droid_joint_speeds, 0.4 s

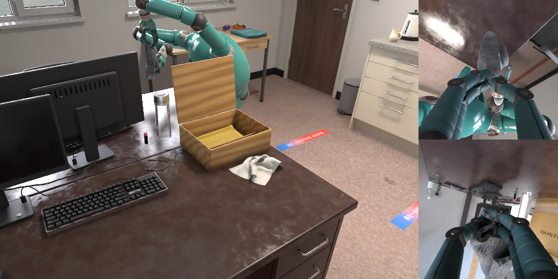R joints 126 51 -84 132 24 -71 -13, 524 80 192, 78 53 -35, -62 73 -27, 0, tips 0 -6 146, 12 5 147, -12 4 148. L joints 165 51 -115 52 -33 112 -22, 530 149 368, -22 -16 -96, 56 -83 1, 0, tips 0 8 145, 12 -3 146, -12 -3 147. Torso joints 323. Base. Camera 1264 1796 810, -48 -71 -51, -83 56 1

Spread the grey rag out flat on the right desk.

[0.37, 0.30, 0.04, -0.19, 1.08, 0.53, -0.56, 1.00, 0.000, 0.000, 0.000, 0.000, 0.000, 0.000, 0.000, 0.000, 0.000, -0.01, 0.14, -0.04, 0.18, 0.08, -0.16, 0.32, 1.00, 0.000, 0.000, 0.000, 0.000, 0.000, 0.000, 0.000, 0.000, 0.000, 0.001, 0.000, 0.000, 0.000]
